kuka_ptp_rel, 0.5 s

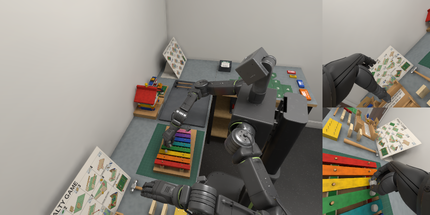R joints 73 9 -89 98 55 -58 31, 433 151 903, -1 -1 -100, 46 89 -1, 9, tips 12 29 105, 20 50 105, 5 50 106, -8 36 47, -18 35 43. L joints 105 128 -68 112 109 -69 -15, 280 553 1179, 35 0 -94, -94 0 -35, 81, tips 13 10 103, 18 -89 104, 3 -90 105, -11 -90 102, -24 -88 86. Torso joints 719. Base. Camera 94 803 1845, 38 -65 -66, -89 -45 -7

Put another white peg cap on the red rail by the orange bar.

R: PTP_REL {A1 -2.07, A2 -6.83, A3 -0.84, A4 -9.40, A5 -2.51, A6 1.65, A7 0.99}
R: GRIP(0.0)
L: PTP_REL {A1 -0.04, A2 0.00, A3 0.12, A4 0.18, A5 -0.05, A6 -0.01, A7 0.19}
